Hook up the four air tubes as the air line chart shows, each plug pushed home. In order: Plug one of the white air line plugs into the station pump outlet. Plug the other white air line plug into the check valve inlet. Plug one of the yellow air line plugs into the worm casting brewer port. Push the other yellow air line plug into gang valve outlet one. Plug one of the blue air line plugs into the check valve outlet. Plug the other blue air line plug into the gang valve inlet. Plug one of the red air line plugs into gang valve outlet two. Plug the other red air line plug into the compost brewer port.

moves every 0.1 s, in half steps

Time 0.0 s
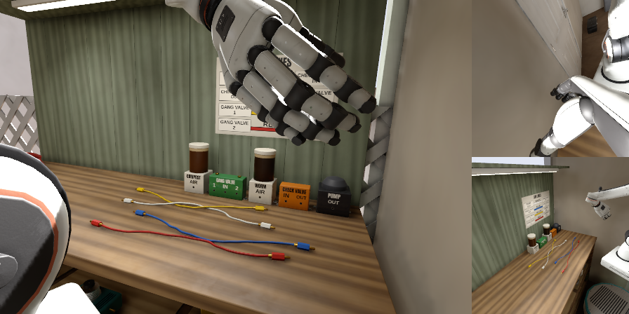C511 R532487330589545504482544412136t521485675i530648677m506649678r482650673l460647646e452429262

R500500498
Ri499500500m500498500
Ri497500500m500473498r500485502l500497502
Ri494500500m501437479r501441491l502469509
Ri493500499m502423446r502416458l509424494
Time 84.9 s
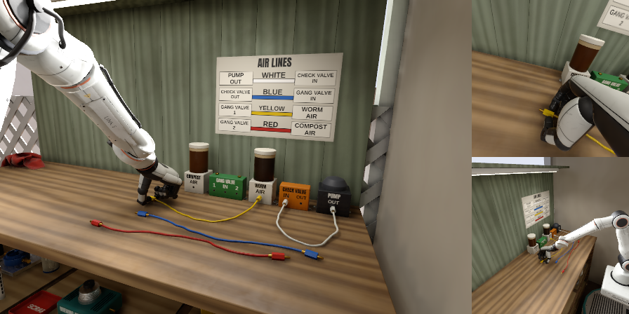C511 R428579455472593523553495585005t525546655i525584657m508561605r486557594l469555585e431472320

Rt500504500i501494500
Rt500504500i501494500
Rt500499500i500498500
Rt500503498i500496497m500500499r500500499l501500499
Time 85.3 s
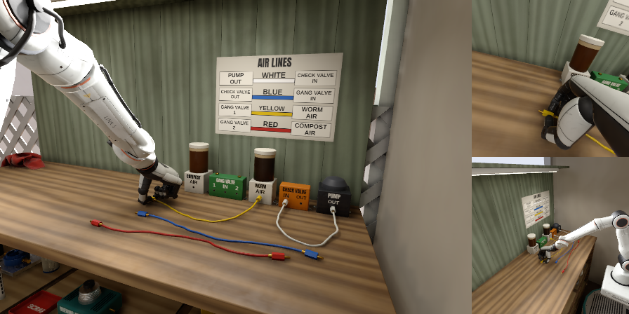C511 R428579455472593523553495585000t524549655i526580658m508561605r486557594l469555585e431472319

Rm500500498r500500497l501500498
R500498498t500505498i500495498m500500497l501501497
Rm500501497r500500497
R500496498t501505498r500500498l500501498
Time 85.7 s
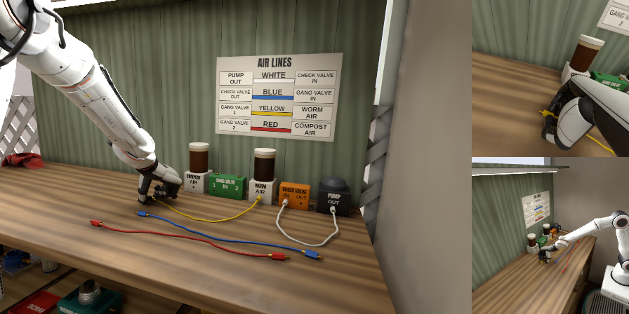C511 R428579455472593523553495585000t524549654i526578657m509561603r486557591l470556582e431472319

Rt501506498i501495498m500500497r500501497l500500498
Rt501507497i501494497m500500496r500501496l500500497
Rt500508497i501493497m500500496r500501496l500501497
Rt501509497m500500496r500501496l500501497
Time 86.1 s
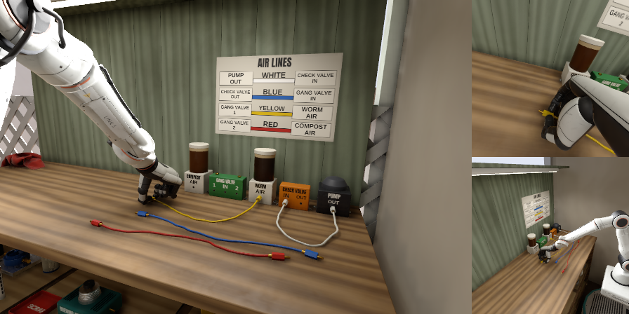C511 R428579455472593523553495585000t524550655i526578657m509562598r486558587l470557579e431472319

Ri502492496m500500496r500501497l500501497
hold
Rt501510496i502491495m500501497r499501497l501501498
hold
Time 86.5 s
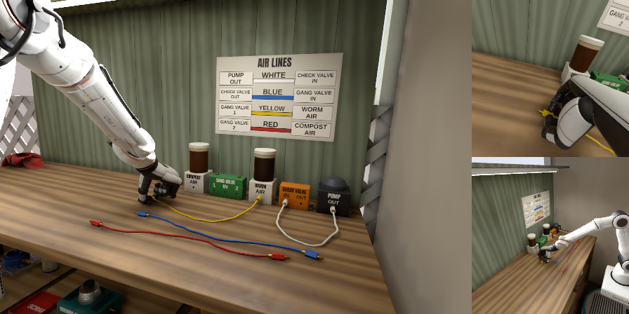C511 R428579455472593523553495585000t525550655i527578658m509562594r486559584l469558576e431472319

Rt501511495i501489494m500501497r500501497l500501498
hold
hold
R500492498m500500498r500501498l500500499
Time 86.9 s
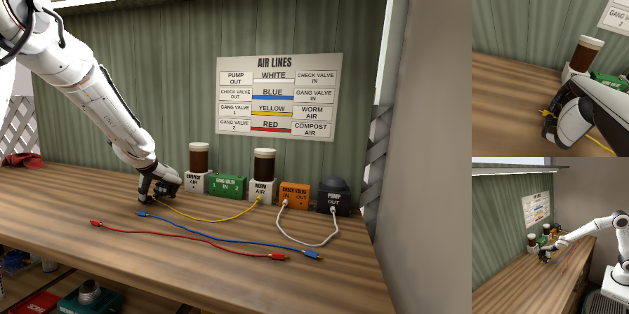C511 R428579455472593523553495585000t524550655i526578657m509563591r486560581l469559574e431472319

R500482498500504500500
R501466496500512500500
R504456491498522500500
R512452484496530499500t502514493i503487492
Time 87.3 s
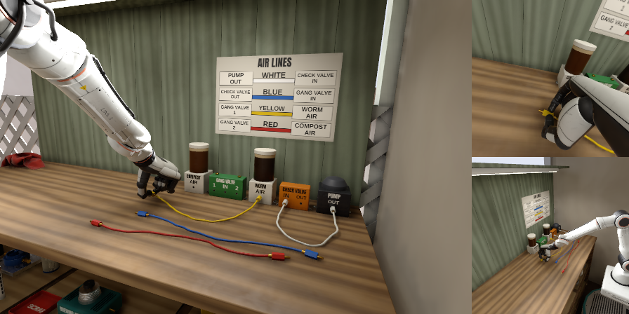C511 R428573454474593525561495579000t524550655i526578657m509563589r486561580l469559573e430471316

R517452479496536499500t502515492i503485491
R525458473498538500500t502517492i504484491
R528468469497536497500i504483490m500500501r499500500l501500500
R533476465496536499500m500500502r499500501l501500501
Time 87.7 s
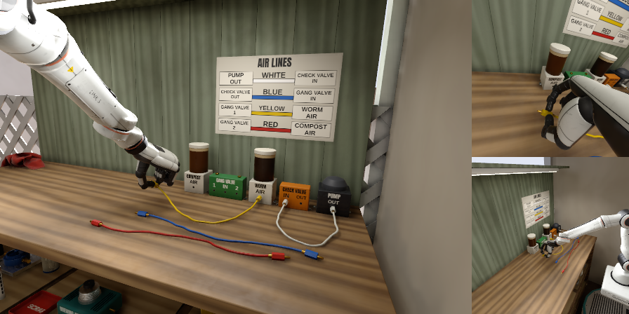C511 R434564449482594530580496560000t524551655i533577657m509563589r486561580l469559573e428469311

R535480463496536499500t503519490i497484489
R538486460494536499500i504482488r500500501
R538492462494536499500i504481488m500500501
R541494466496536499500t504520490
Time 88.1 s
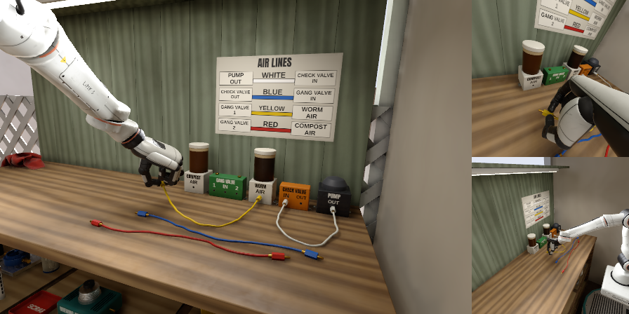C511 R442561441491594532593497536000t524551655i527578658m509563591r486561581l469559574e428468308

R544498469496538501500
R547502474496538501500t504521489i504480487
R550506481496536501500
R551510493496536501500t504522488i504479486m500500499
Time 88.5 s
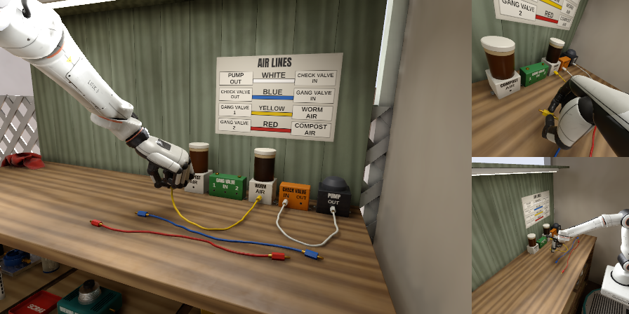C511 R452561436498595532600499509000t524551655i526578658m509563592r486561581l469559574e428469310

R549516501494536501500
R547520511494538501500t505523488i505478485r500500499l501500499
R545520517496538499500
R544522523498534500500t504524487i504477484m500501499r500501499l500500499
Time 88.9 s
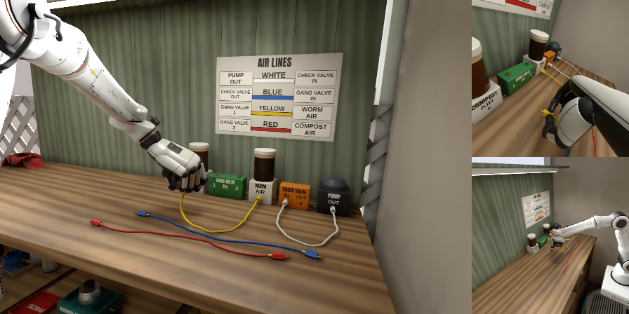C511 R462565438506596528598500481000t524551655i526578658m509563591r486560580l469559573e429474323

R539522526498530501500
R530518521500518502500
R518510512500506500500
R510502502
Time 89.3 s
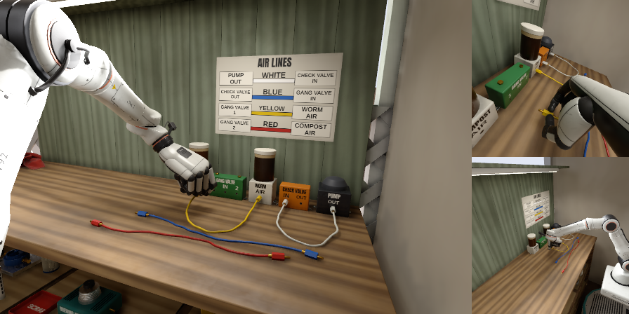C511 R469569443509596526594501467000t524551655i527578658m509564590r486561580l468559573e430479333

Rt504522488i504478485m500500499r500500499l501501499
Rt504518491i503482488m500500498r499501498
Rt503514493i502486491m500501497r499501497l500501498
Rt503512495i502488493
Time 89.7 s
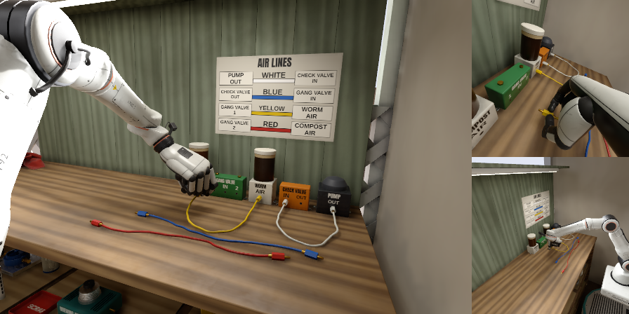C511 R469569443509596526594500467000t524551655i526578658m509565588r485562578l468560571e430480334

Rm500499500r500500499
Rm500499501r500500501l501499501
R500498498
R502500500
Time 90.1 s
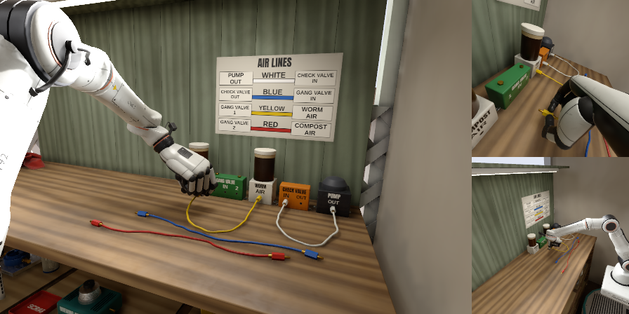C511 R469569443509596526594500467000t524551655i526578658m509564588r485562579l468559571e430480334

R507504514
R514512530
R520518548498500500500
R524522557t503513494i502487492m500500501
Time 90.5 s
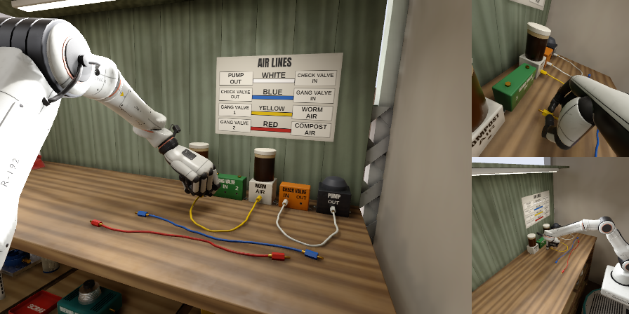C511 R472571450509596525594500467000t524551655i526578658m509564588r485562579l468559572e431484340

R522516554500498502500
R520508546t503515492i503485490
R515500532t504518491i504483489
R508498518t504520490i504481487
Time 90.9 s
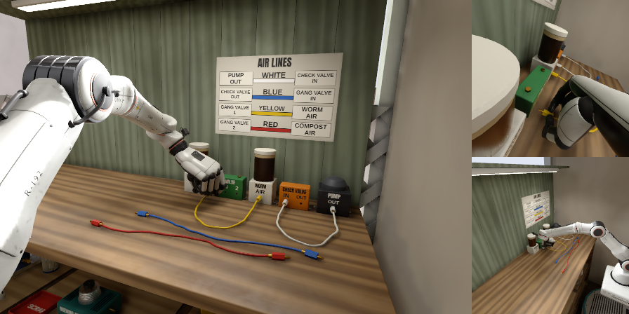C511 R476574460508597524595500467000t524551655i526578658m509564589r485562579l468559572e433493350

Ri504481488
Rt503515493i503485491m500501499r500501499l500501499
Rt503512495i502488493
Rl501500500
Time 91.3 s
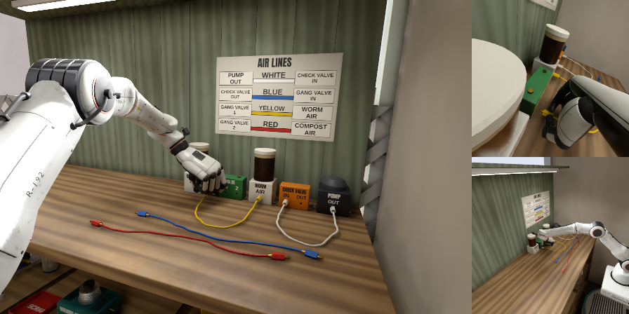C511 R476574461508597525595500468000t524551655i526578658m509565588r486562578l468560571e433494350

Rm500499500r500499500
hold
hold
R503498503
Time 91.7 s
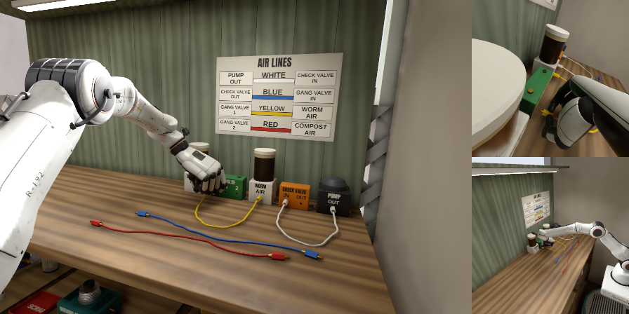C511 R476574461508597525595501468000t524551655i527578658m509564588r486561579l468560571e433493350

R504498507
R506500508
R504498507
R504498507
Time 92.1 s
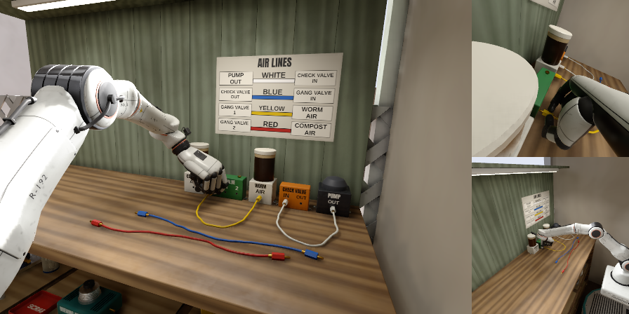C511 R477574463508597525595501468000t524551655i527578658m509564588r486561579l468560571e434496352

R503498505
R503498503t503513494i502487492m500500501r500500501l501500501
Rt504515493i503485490
Rt504518492i503483489
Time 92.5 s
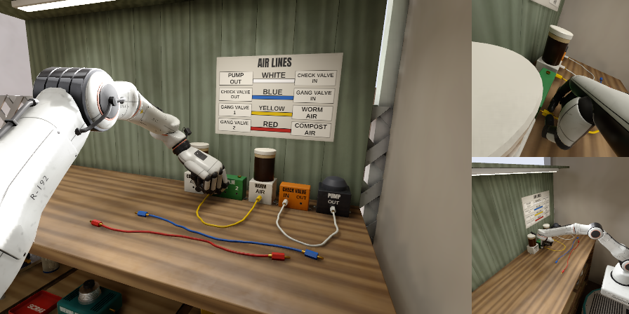C511 R477574464508597525595501467000t524551655i527578658m509564589r486561579l469559572e434496353

Rt504520490i503480487
Rt504522488i500477484
Rt505524487i502476483
hold
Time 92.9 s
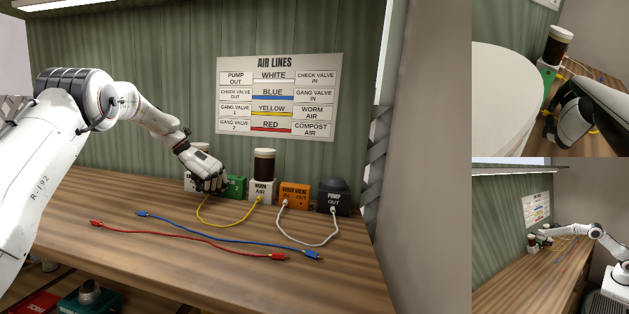C511 R477574464508597525595501468000t523551655i527578658m509564589r486561580l469559572e434496353

R501496502t506524487
hold
hold
R503498503498502500500
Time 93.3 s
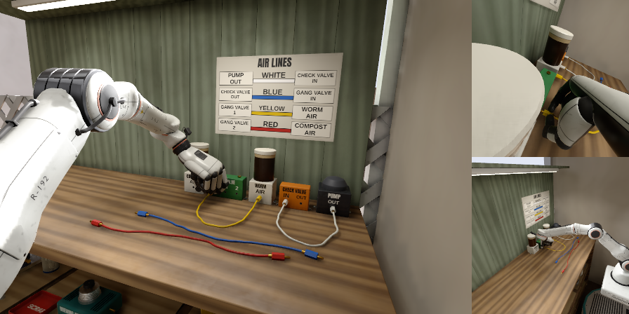C511 R477574464508597525595501467000t523551655i526578658m509564589r486561580l469559572e434497353

R503498505496504499500
R503498507498504500500
R503498507500504502500
R504498507500504500500
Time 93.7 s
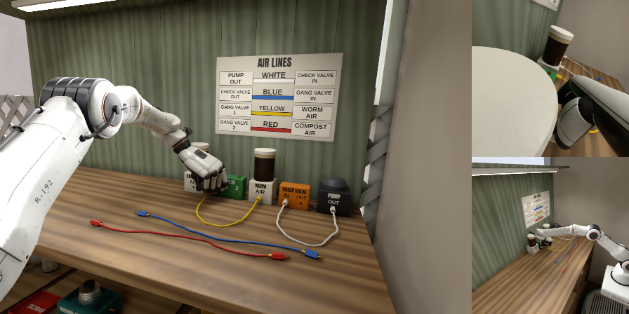C511 R477574465508597523594500465000t523551655i526578658m509564589r486561580l469559572e434500356

R506498510500502500500
R506498510
R506498510
R506498512t505524487i505476484
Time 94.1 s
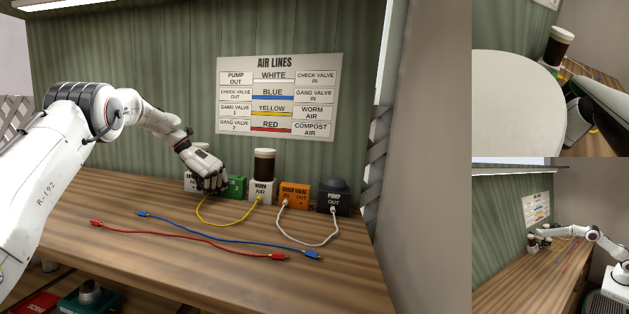C511 R478574467509597523593500464000t523552655i526578658m509564589r486561580l469559572e434502357

R506498508
hold
hold
R504496507496502501500
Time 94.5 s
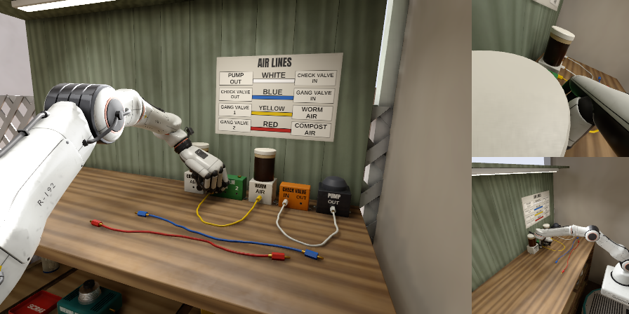C511 R478574467509597523593500464000t522552655i526578658m509564589r486561580l469559572e434502357

R504496509491506502500
R504496509493506503500
R504496507496506501500
R504498507502504499500
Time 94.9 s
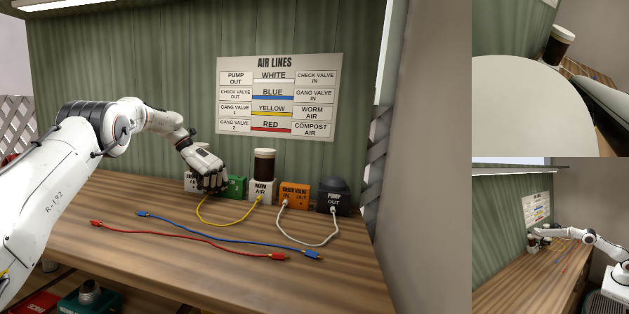C511 R478574467508598518591500459000t521552655i526579659m509564589r486561580l469559572e435509362

R503500505509500496500
R503500505512496494500
R503500503512492494500
R505500503509490496500
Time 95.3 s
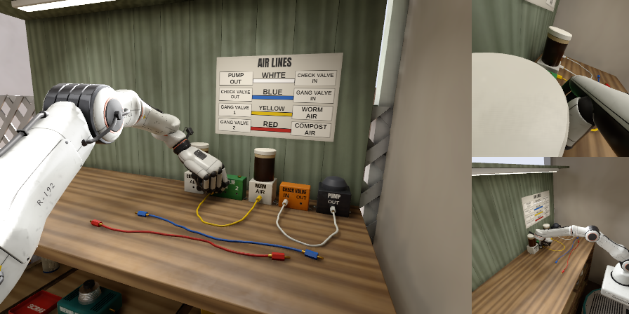C511 R478574467511596526592500462000t520552655i526579658m509564589r486561580l469559572e434502357

R505500505506488499500
R505500505500488502500
R507498506493492503500
R506496508491498502500
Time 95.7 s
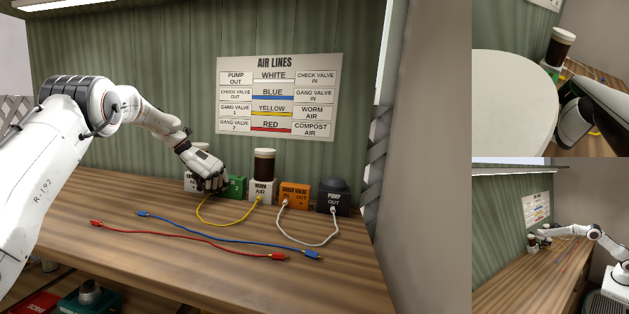C511 R478574467508596525594500467000t521552655i526579658m509564589r486561580l469559572e434499355

R504496507491502502500
R503498507496504501500
R503498507500506500500
hold
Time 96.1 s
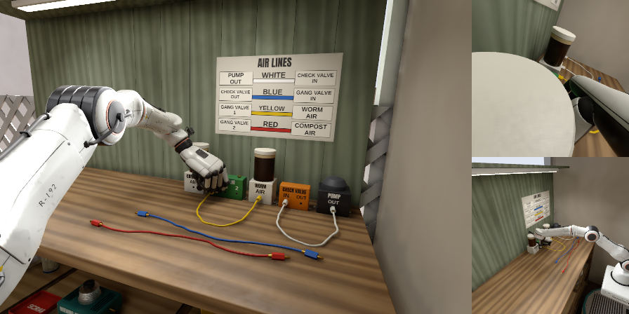C511 R478574467508597522593500463000t520552655i526579658m509564589r486561580l469559572e434503358

R504498509
hold
hold
R503498505t505518491i503481488
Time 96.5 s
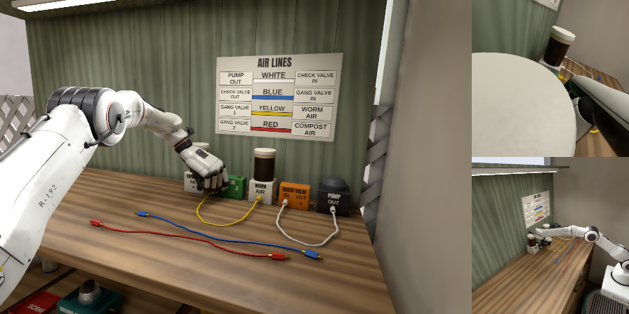C511 R478574467509597522593500463000t520552655i526579658m509564589r486561580l469559572e434504358

R502498500t502506497i501493496
R502498500t499499500i499500500
R500498498t499499500i498502500
R495500485502498499500t500498500i499502500
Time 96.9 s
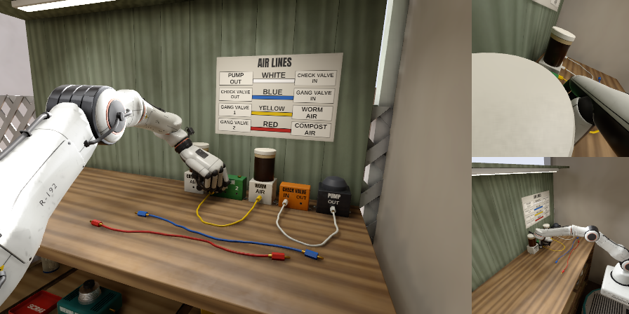C511 R478574467509597523593500464000t520551655i526580658m509564589r486561580l469559572e434503358

R488502471504496499500t501498500i500503500
R486502462504494499500t501494500i499507499m500499503r500499502l500499502
R486502462504496499500t502494500i499508499m500499508r500500505
R491500475t503497500i499505499m500497511r500497508l501497507
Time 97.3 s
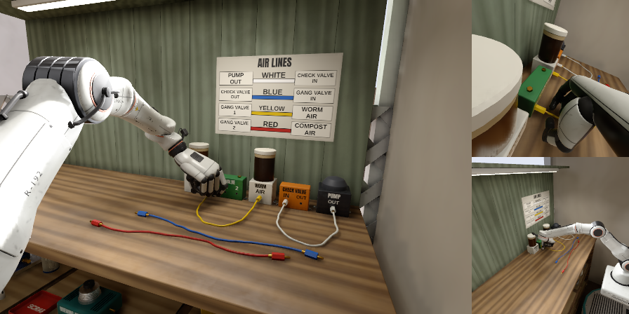C511 R475575460509596526594500467009t522545655i525588658m509563594r486561583l468558574e433493350

Rt503501500i500501499m500498510r500498505l501499504
Rm500500508r500496506l501498507
Rm500500503r500498505l501499506
Rt500504500i500497500m500501503r500499506l501499506
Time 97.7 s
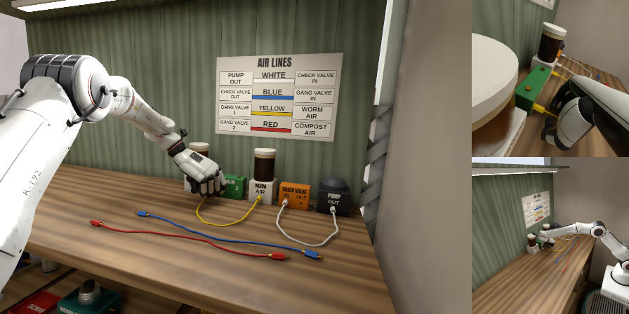C511 R475575460509596526594500466007t524546655i525588657m509561603r486556591l470556583e432492349

Rt500504500i500495500
Rt500504500i500495500
Rt501503500i501495500
Ri501495500
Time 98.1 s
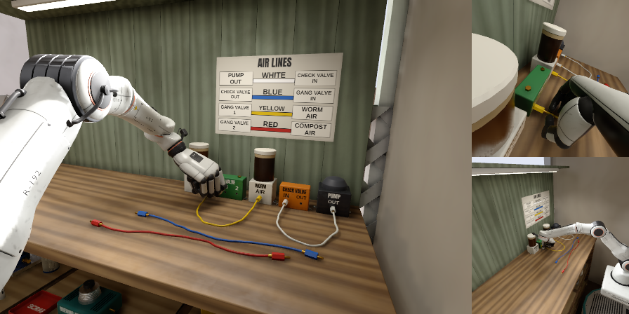C511 R475575460509596526594500466000t524551655i526582657m509562605r486557594l470556585e433492349

Rt500503500i501495500
Rt500503500i500494500
Rt499504500i500495500
Rt500504500i501494499
